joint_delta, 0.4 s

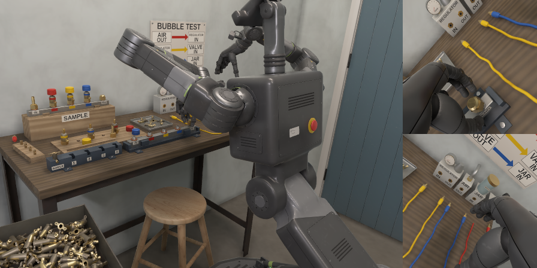R joints 120 58 -71 121 -96 98 -119, 452 -224 235, 0 0 -100, 100 0 0, 96, tips 15 -12 123, 21 106 124, 4 106 125, -13 107 122, -28 104 102. L joints 126 18 -112 121 64 -66 97, 447 -12 55, 0 0 -100, -97 25 0, 39, tips 15 -20 124, 24 -74 125, 6 -74 125, -10 -39 64, -21 -39 59. Torso joints 167. Base. Camera -509 857 479, 67 -66 -35, -69 -73 6

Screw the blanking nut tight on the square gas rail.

R499501500500499499499500 L490494490417520538430509t500506500i500494500m500495500r500499502l500500500 B500500500
